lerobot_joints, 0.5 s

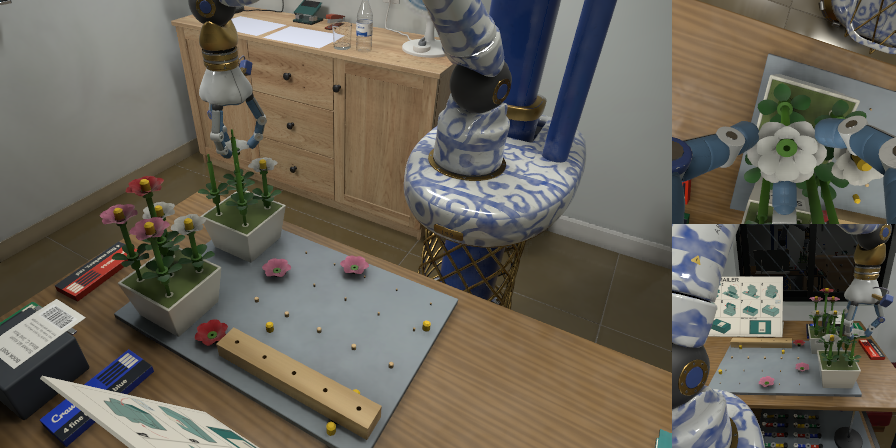R joints 22 29 -36 95 18 63 -140, 372 -356 994, -1 0 -100, 22 98 0, 44, tips 0 -28 147, 28 16 146, -26 16 146. Torso joints 523. Base. Camera 968 263 1426, -67 -44 -60, -54 84 -1
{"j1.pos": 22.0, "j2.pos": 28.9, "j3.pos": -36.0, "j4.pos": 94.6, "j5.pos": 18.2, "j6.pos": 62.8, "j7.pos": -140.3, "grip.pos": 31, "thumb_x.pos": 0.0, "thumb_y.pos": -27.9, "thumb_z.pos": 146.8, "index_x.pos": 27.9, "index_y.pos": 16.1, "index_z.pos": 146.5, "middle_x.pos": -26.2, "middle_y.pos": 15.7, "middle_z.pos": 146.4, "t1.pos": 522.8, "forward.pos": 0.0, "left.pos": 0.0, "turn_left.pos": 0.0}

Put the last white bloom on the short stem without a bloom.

{"j1.pos": 22.0, "j2.pos": 29.4, "j3.pos": -35.7, "j4.pos": 94.6, "j5.pos": 18.5, "j6.pos": 62.2, "j7.pos": -140.2, "grip.pos": 21, "thumb_x.pos": 0.0, "thumb_y.pos": -25.8, "thumb_z.pos": 146.3, "index_x.pos": 26.5, "index_y.pos": 15.1, "index_z.pos": 146.2, "middle_x.pos": -24.0, "middle_y.pos": 13.8, "middle_z.pos": 145.6, "t1.pos": 522.8, "forward.pos": 0.0, "left.pos": 0.0, "turn_left.pos": 0.0}
